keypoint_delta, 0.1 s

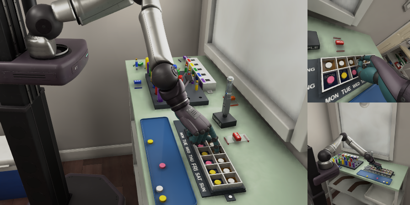R 130 543 654, 0 100 0, 81 0 -59, 0, tips 32 78 95, 29 110 121, 5 40 64, -10 38 59, -22 37 54. Base. Camera 571, 0 51 86, 100 1 0

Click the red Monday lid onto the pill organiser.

R493479489500499501500499501t500500500i500500500m500500500r500500501l500500500
